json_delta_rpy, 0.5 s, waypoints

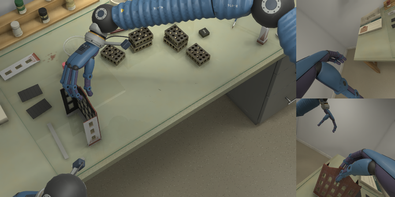R 913 -392 179, -5 52 -85, 63 68 37, 26, tips 15 20 145, 23 62 142, 6 61 142, -11 61 138. L 908 33 262, 0 0 -100, -100 0 0, 116, tips 15 27 139, 23 -111 142, 6 -111 142, -10 -112 137. Camera 570 402 1410, 10 -54 -83, -99 -17 -1

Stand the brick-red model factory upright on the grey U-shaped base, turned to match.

{"right": {"position": {"x": -8.2, "y": -8.6, "z": 62.7}, "grip": 0.56, "thumb": {"thumb_x": 0.0, "thumb_y": -21.3, "thumb_z": -1.6}, "index": {"index_x": 0.0, "index_y": 19.8, "index_z": 0.0}, "middle": {"middle_x": 0.0, "middle_y": 21.1, "middle_z": 0.0}, "ring": {"ring_x": 0.0, "ring_y": 21.9, "ring_z": 0.1}}, "left": {"position": {"x": -0.3, "y": -0.1, "z": 0.4}}}
